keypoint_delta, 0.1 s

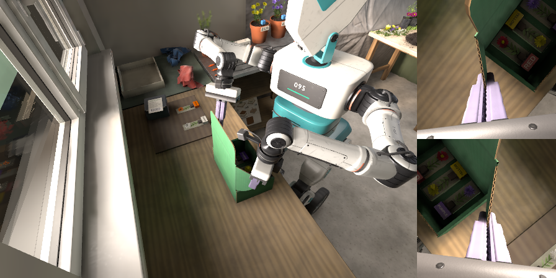R -17 655 679, -16 93 -32, -90 -1 44, 2. L 86 655 392, -17 98 6, 41 1 91, 2. Base. Camera 818, -7 73 68, 100 10 0

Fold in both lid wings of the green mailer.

R532505486466497507479496511 L515504524481498484493498489
